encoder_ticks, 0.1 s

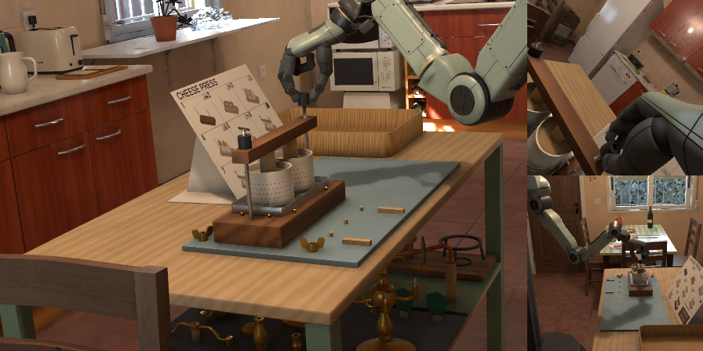R joints 34 34 98 30 -94 -40, 681 -260 256, 18 -7 -98, 95 29 16, 17, tips 20 37 148, 31 74 150, 8 73 149, -13 51 67. Torso joints 666. Base. Camera 87 1520 574, 36 -90 -25, -93 -35 -8
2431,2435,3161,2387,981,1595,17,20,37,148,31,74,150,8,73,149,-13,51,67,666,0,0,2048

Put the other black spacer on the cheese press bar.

2431,2422,3153,2387,1000,1585,2,21,50,145,30,67,148,8,68,147,-13,50,68,666,0,0,2048
